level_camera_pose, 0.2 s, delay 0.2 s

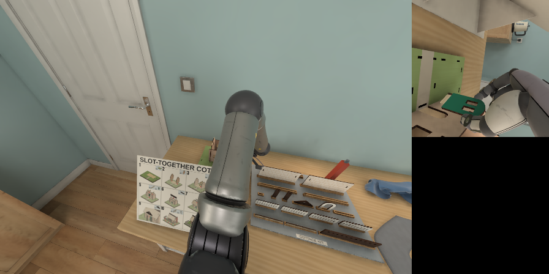R 111 547 484, -16 78 61, -97 -1 -24, 15, tips 13 20 104, 12 57 105, 6 38 53, -8 36 47. Base. Head -75 40. Camera 676, 0 64 76, 100 0 0
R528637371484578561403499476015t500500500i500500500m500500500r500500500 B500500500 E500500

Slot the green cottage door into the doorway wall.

R524642376506577563401499511001t501517495i503484496 E501500
